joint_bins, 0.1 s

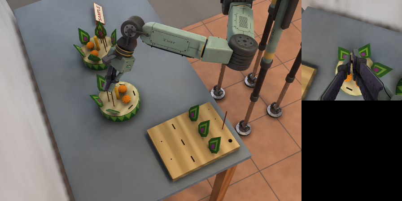R joints -63 103 78 102 104 80 -61, 836 118 920, 55 16 -82, 31 -95 2, 3. Torso joints 554. Base. Camera 933 844 1913, -17 -51 -84, -90 42 -7

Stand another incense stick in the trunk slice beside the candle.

128 128 128 128 128 128 128 0 128 128 128 128
